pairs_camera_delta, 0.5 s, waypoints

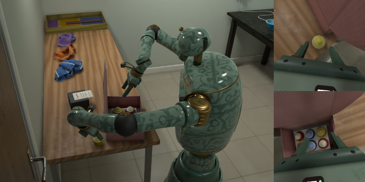R -70 0 1627, -51 74 44, -8 -55 83, 74. L -212 224 1463, 26 52 81, 81 33 -48, 70. Base. Camera 1083, 1 -83 -56

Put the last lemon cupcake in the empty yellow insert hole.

R: position x=+0 y=+0 z=+0 | L: position x=+11 y=+24 z=+36 rotation rx=+0.4 ry=+0.3 rz=-0.4 grip=-9 | base forward=+0 left=+0 turn_left=+0.0
